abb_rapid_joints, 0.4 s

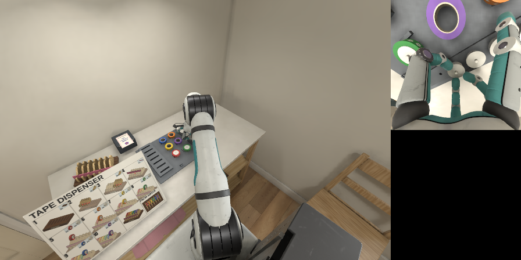R joints 34 54 74 0 51 53, 598 -369 813, 0 0 -100, 4 -100 0, 29, tips 0 -23 132, 101 -33 138, 14 19 132, -13 18 132, -101 -33 139. Torso joints 647. Base. Camera 4 128 1599, 54 -50 -68, -67 -74 0
MoveAbsJ [34.4,54.4,74.1,-0.1,51.4,53.3], vmax, fine, tool0;
g_MoveTo 29.4;
Set_thumb [0.0,-22.7,131.8];
Set_index [101.2,-32.7,138.3];
Set_middle [13.5,19.0,132.1];
Set_ring [-13.1,17.8,131.7];
Set_little [-101.3,-33.0,138.9];
Set_torso [646.7];
Set_base [0.0,0.0,0.0];

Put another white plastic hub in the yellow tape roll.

MoveAbsJ [30.9,48.5,78.2,-0.1,53.3,58.7], vmax, fine, tool0;
g_MoveTo 14.4;
Set_thumb [0.0,-20.0,129.9];
Set_index [98.1,-31.7,140.3];
Set_middle [12.5,16.1,130.8];
Set_ring [-12.3,16.9,130.9];
Set_little [-104.0,-34.0,137.1];
